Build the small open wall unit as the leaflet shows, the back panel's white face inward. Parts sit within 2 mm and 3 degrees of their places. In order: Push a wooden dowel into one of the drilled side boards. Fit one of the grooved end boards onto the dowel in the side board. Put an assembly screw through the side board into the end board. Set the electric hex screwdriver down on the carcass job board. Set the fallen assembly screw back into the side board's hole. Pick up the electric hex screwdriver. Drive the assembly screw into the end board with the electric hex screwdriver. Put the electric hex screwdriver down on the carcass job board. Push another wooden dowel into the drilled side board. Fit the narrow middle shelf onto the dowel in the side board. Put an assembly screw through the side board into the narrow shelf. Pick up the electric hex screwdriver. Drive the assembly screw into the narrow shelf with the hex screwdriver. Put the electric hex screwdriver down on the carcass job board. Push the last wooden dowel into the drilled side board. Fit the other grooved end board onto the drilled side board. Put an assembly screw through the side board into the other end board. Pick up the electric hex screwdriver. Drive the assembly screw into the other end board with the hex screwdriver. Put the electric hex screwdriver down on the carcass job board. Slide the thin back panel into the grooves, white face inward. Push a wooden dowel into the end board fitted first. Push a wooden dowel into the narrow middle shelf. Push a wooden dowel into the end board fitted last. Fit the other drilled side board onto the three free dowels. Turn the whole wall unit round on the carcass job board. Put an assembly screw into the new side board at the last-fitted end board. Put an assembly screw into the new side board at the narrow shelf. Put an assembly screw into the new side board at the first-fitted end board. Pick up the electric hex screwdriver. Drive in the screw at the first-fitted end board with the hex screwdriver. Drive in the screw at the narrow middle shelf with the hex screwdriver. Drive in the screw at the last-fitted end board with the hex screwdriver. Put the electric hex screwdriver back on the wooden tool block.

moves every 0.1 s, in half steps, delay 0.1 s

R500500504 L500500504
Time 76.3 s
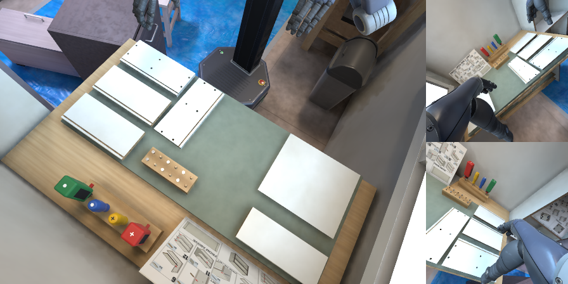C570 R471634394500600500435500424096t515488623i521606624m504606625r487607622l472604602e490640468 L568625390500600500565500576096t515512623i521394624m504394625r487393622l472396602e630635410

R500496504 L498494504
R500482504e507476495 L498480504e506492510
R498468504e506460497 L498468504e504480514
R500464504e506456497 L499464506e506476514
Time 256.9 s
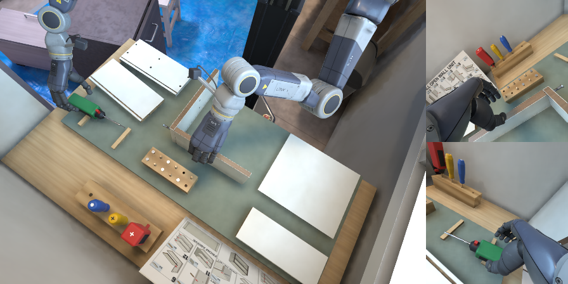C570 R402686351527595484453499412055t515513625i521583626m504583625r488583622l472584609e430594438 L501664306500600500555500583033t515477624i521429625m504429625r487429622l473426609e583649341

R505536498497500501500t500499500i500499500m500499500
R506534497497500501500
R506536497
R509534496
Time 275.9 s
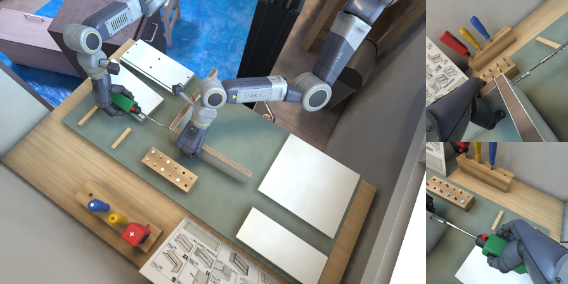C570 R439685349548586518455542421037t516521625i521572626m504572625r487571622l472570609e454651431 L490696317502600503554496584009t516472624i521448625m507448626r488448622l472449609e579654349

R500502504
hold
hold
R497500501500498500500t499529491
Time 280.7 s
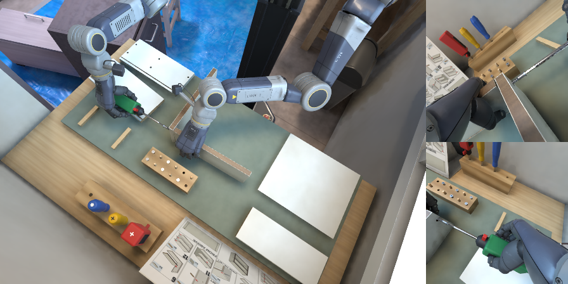C570 R442684347547586518455541421037t514521624i521572626m504572625r487572622l472571609e455651430 L489696317502600503554496584009t516472624i521448625m507448626r488448622l473449609e579654349

R506500497
hold
R508502497
hold
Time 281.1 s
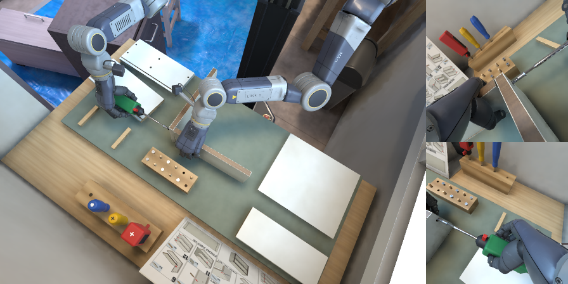C570 R442684347547586518455541421037t514521624i521572626m504572625r487572622l472571609e455651430 L489696316503600503554496584009t516472624i521448625m507448626r488448622l473449609e579654349

R508502497
hold
R509500496
hold
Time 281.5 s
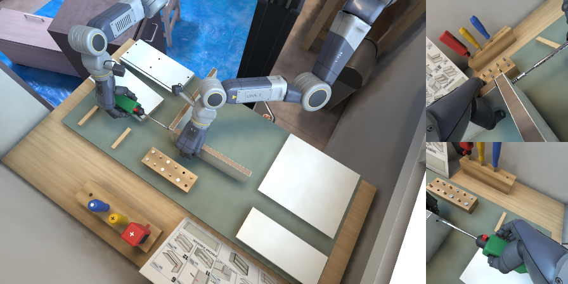C570 R442684347547586518455541421037t514521624i521572626m504572625r487572622l472571609e455651429 L489696316503600503554496584009t516472624i521448625m507448626r488448622l473449609e579654349

Rt505529491m500494499l501497499
R511502497
hold
hold
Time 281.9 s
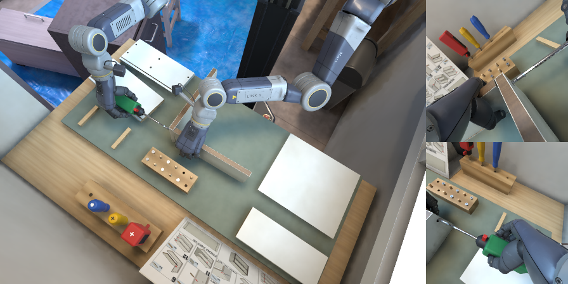C570 R442684347547586518455541421037t514521625i521572626m504572626r487572622l472571609e455651429 L489696316503600503554496584009t516472624i521448625m507448626r488448622l473449609e579654349

hold
hold
hold
hold
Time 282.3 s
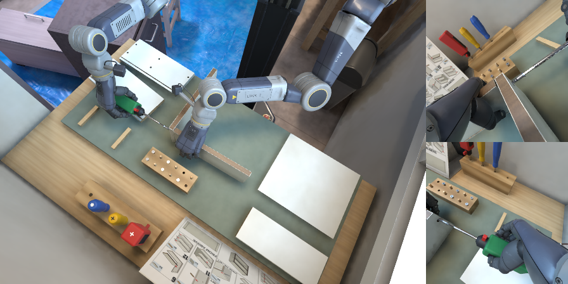C570 R442684347547586518455541421037t514520625i521572626m504572626r487572622l472571609e455651429 L489696316503600503554496584009t516472624i521448625m507448626r488448622l473449609e579654349

hold
Rt506529491i499484496l502498500
hold
hold
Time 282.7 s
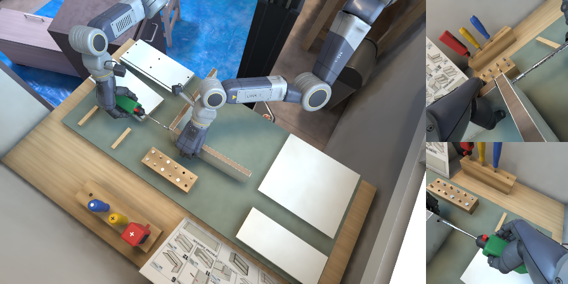C570 R442684346547586518455541421037t514520625i520572626m504572626r487572622l472571609e455651429 L489696316503600503554496584009t516472624i521448625m507448626r488448622l473449609e579654349

R508502497 L502522510500498500500
L502522510499498502500
L500522509498498504500
L501522507496498503500
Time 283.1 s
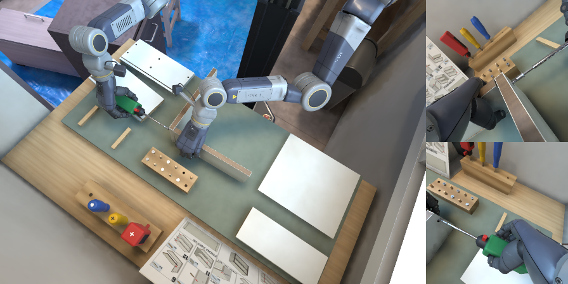C570 R442684346547586518455541421037t514520625i520571625m504572626r487572622l472571609e455651429 L489696316501600502554498584009t516473624i521448625m507448626r488448622l472449609e579654350

R508502497
R509502496 L501522507
hold
Rt507530491l500498500
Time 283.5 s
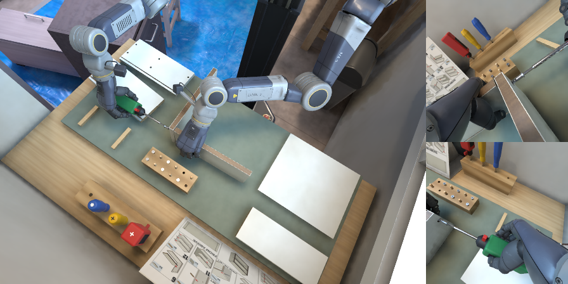C570 R442684346547586518455541421037t514520625i520571625m504572626r487572622l472571609e455652429 L490696317501600501554499584009t516473624i521448625m507448626r488448622l472449609e579655350

hold
hold
R509502496
hold
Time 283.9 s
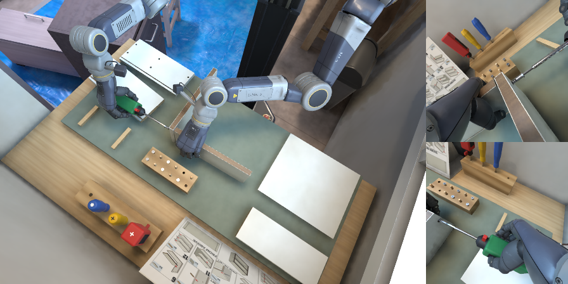C570 R443684346547587518455541421037t514520625i520571625m504572626r487572622l472571609e455652429 L490696317501600501554499584009t516473624i521448625m507448626r488448622l472449609e580655350

hold
hold
R511500497
hold
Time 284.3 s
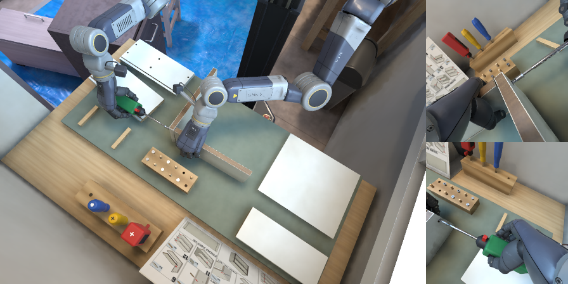C570 R443684346547587518455541421037t513520625i520571625m504572626r487572622l472571609e455652429 L490696317501600501554499584009t516473624i521448625m507448626r488448622l472449609e580655350

hold
hold
Rt509530491i501485497
hold
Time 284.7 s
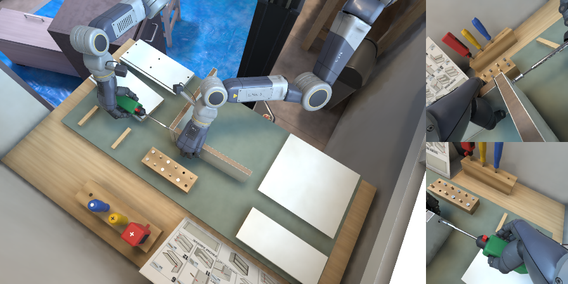C570 R443684346547587518455541421037t514520625i520571625m504572626r487572622l472570609e455652429 L490696317501600501554499584009t516473624i521448625m507448626r488448622l472449609e580655350

hold
hold
L500522509499498502500
R509502496
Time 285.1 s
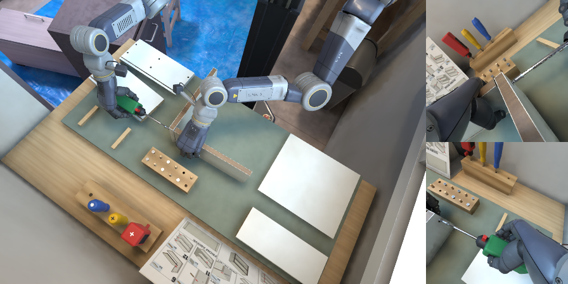C570 R443684346547587518455541421037t514520625i521571626m504572626r487572622l472570609e455652429 L490696316501600500554499584009t516473624i521448625m507448626r488448622l472449609e580655350

L500522509499498502500
hold
R509502496 L498522508499498502500
R509502496
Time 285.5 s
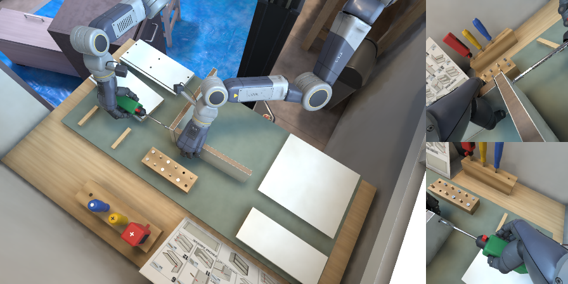C570 R443684346547587518455541421037t514520625i521571626m504572626r487572622l472570609e455652429 L490696316500600500553500585009t516473624i521448625m507448626r488448622l472449609e580655350

hold
R511502497
hold
hold
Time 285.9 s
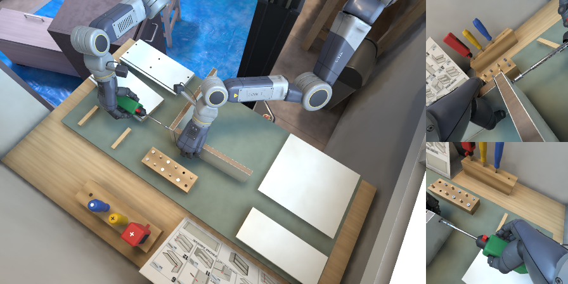C570 R443684346547587518455541421037t514520625i521571626m504572626r487572622l472570609e455652429 L490696316500600499553500585009t516473624i521448625m507448626r488448622l472449609e580655350

hold
R510502494
hold
hold
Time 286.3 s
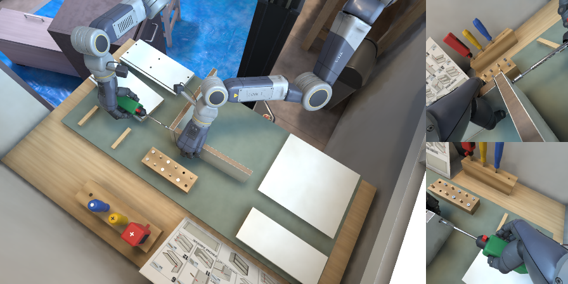C570 R443684346547587518455541421037t514520625i521571626m504572626r487572622l472570609e455652429 L490696316500600499553500585009t516473624i521448625m507448626r488448622l472449609e580655350

R511502497
R512502495
hold
hold
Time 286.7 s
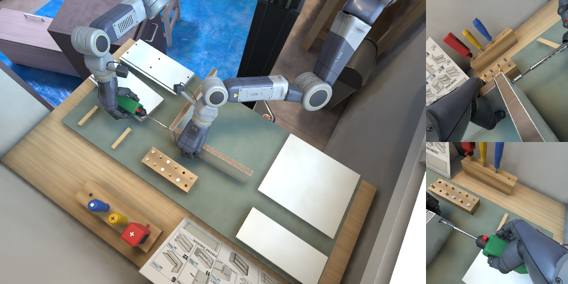C570 R443684346546587518455541421037t514520625i521571626m504572626r487572622l472570609e455652429 L490696316500600499553500585009t516473624i521448625m507448626r488448622l472449609e580655350

hold
hold
hold
hold
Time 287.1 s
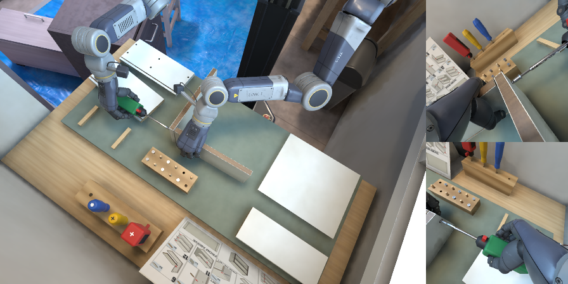C570 R444684346546587518455541421037t514520625i521571626m504572626r487572622l472570609e455652429 L490696316500600499553500585009t516473624i521448625m507448626r488448622l472449609e580655350

hold
Rt510531490l500498500
hold
hold
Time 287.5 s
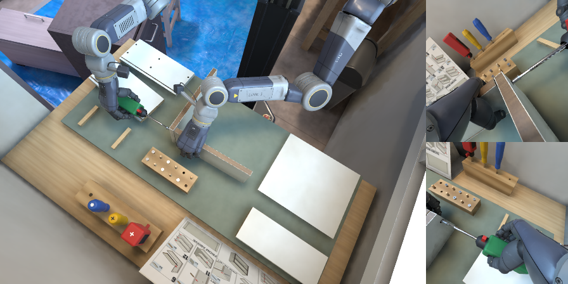C570 R444684345546587518455540420037t515520625i521571626m504572626r487572622l472570609e455652429 L490696316500600500553500585009t516473624i521448625m507448626r488448622l472449609e580655350

L500522509496498503500
hold
R505500498
hold
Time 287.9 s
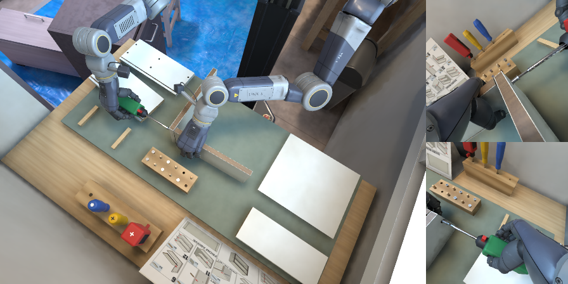C570 R444684345546587518455540420037t515520625i521571626m504572625r488571622l472570609e456652429 L490696316500600499553501585009t516473624i521448625m507448626r488448622l472449609e580655351

R505502498
hold
hold
hold
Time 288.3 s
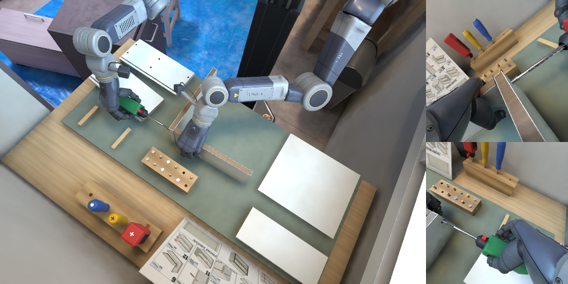C570 R445684345546587517455540420037t515520625i521571626m504572625r488571622l472570609e456652429 L490696316500600499553501585009t516473624i521448625m507448626r488448622l472449609e580655350

R504502500
hold
R504502500t507531491l500498500
hold
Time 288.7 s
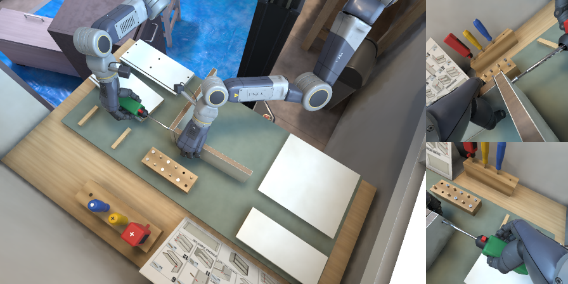C570 R445684345546587517455540420037t516520625i521571626m504572626r488571622l472570609e456652429 L490696316500600499553501585009t516472624i521448625m507448626r488448622l472449609e580655350

R505500498
hold
hold
R505502498
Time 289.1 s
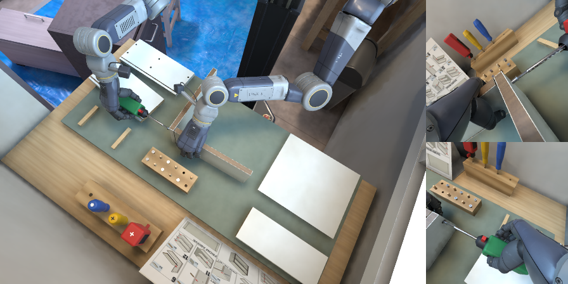C570 R445684345547587518455541420037t516520625i521571626m504572626r487571622l472569609e456652429 L490696316500600498553501585009t516472624i521448625m507448626r488448622l472449609e580655351

hold
hold
hold
R506502497
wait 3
R508500497
hold
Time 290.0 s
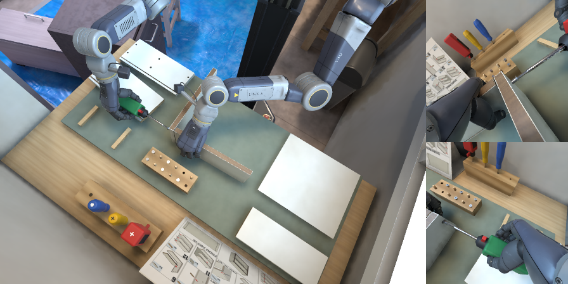C570 R445684345547586518455541421037t515520625i521571626m504572626r487571622l472569609e455652429 L490696316500600498553501585009t516473624i521448625m507448626r488448622l472449609e580655351

Rt507531490i500486497r500497500l501498500
hold
R509502496
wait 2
Rt507536487i500483496m500492498r500495499l501498499
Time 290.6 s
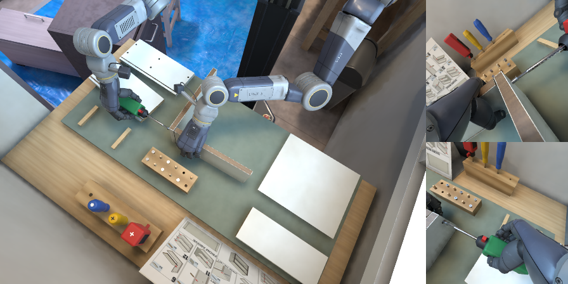C570 R445684345547587518455541421037t515520625i521571626m504572626r487572622l472570609e455652429 L490696316500600498553501585009t516473624i521448625m507448626r488448622l472449609e580655351

Rt509548478i499476492m500488496r501493498l501497499
Rt509549476i499475492
Rt509552475i500471491m501484496
R509502496t509552474
hold
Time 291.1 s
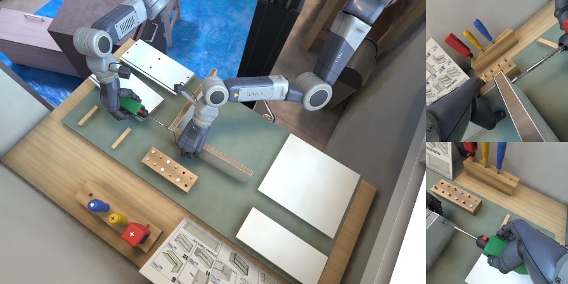C570 R445684345547587518455541421036t515520625i521571626m504571626r487571622l472569609e455652429 L490696316500600498553501585009t516473624i521448625m507448626r488448622l472449609e580655351

hold
hold
hold
hold
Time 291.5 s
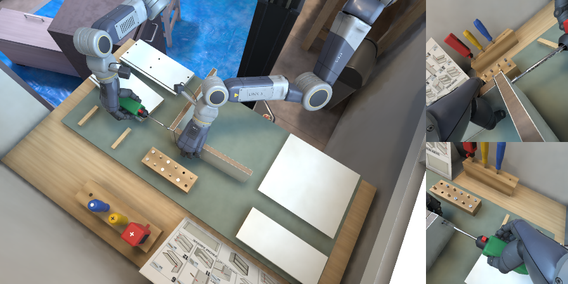C570 R445684345546587517454540421036t515520625i521570626m504571626r488571622l472569609e456652429 L490696316500600498553501585009t516473624i521448625m507448626r488448622l472449609e580655351

R512502495
hold
hold
hold
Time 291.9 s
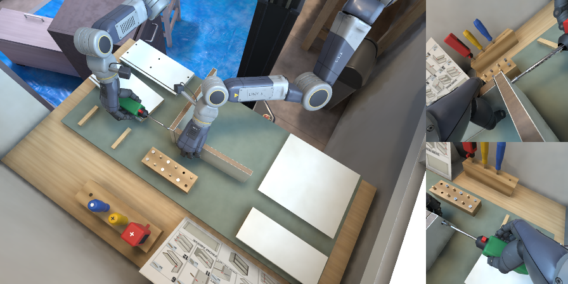C570 R445684344546587517454540421036t514520625i521570626m504571626r488571622l472569609e456652429 L490696316500600498553501585009t516473624i521448625m507448626r488448622l472449609e580655351

hold
hold
R514504496
hold
